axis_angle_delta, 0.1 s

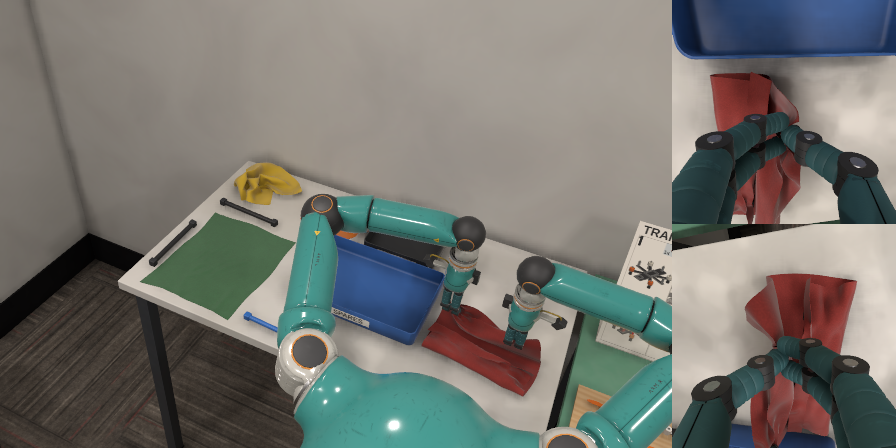R 456 -101 102, 21 -1 -98, -98 7 -21, 0, tips 0 -5 145, 12 3 147, -12 4 147. L 494 50 94, 12 -1 -99, 99 -9 12, 0, tips 0 6 146, 12 -4 146, -12 -5 147. Base. Camera -567 -84 1163, 71 29 -64, 42 -91 5

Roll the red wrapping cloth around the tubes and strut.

right position: -0.1 0.0 0.4; thumb: 0.0 2.6 -1.6; index: 0.0 -2.1 -1.2; middle: 0.0 -2.0 -1.1
left position: -0.9 0.5 0.7; rotation: 0.22 -0.71 0.67 1.5; thumb: 0.0 -2.7 -1.6; index: 0.0 2.0 -1.1; middle: 0.0 2.1 -1.1
base: 0.0 0.0 0.0
